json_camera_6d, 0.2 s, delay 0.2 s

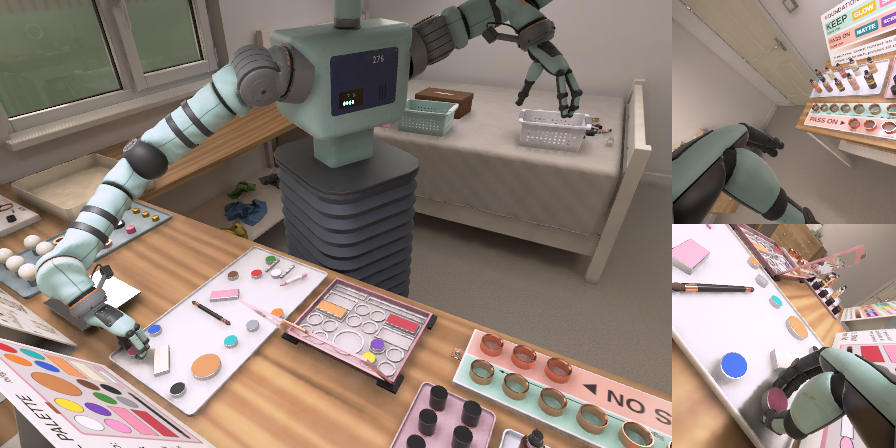R -410 254 802, 4 85 53, 91 19 -37, 22, tips 13 23 104, 20 58 105, 5 58 105. L 396 -226 759, 4 85 53, -52 -44 73, 81, tips 13 10 103, 18 -89 104, 3 -90 105. Base. Camera 642, -4 -84 -53
{"right": {"position": [-0.410, 0.254, 0.802], "rotation": [0.418, -0.499, 0.759, 0.907, 0.191, -0.374], "gripper": 0.022, "thumb": [0.013, 0.023, 0.104], "index": [0.020, 0.058, 0.105], "middle": [0.005, 0.058, 0.105]}, "left": {"position": [0.396, -0.226, 0.759], "rotation": [-0.851, 0.309, -0.426, -0.524, -0.435, 0.732], "gripper": 0.081, "thumb": [0.013, 0.010, 0.103], "index": [0.018, -0.089, 0.104], "middle": [0.003, -0.090, 0.105]}, "base": [0.000, 0.000, 0.000]}

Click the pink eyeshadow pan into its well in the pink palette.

{"right": {"position": [-0.407, 0.250, 0.800], "rotation": [0.410, -0.502, 0.761, 0.911, 0.187, -0.368], "gripper": 0.007, "thumb": [0.013, 0.033, 0.102], "index": [0.019, 0.051, 0.103], "middle": [0.005, 0.052, 0.103]}, "left": {"position": [0.396, -0.226, 0.759], "rotation": [-0.851, 0.308, -0.426, -0.524, -0.435, 0.732], "gripper": 0.081, "thumb": [0.013, 0.010, 0.103], "index": [0.018, -0.089, 0.104], "middle": [0.003, -0.090, 0.105]}, "base": [0.000, 0.000, 0.000]}
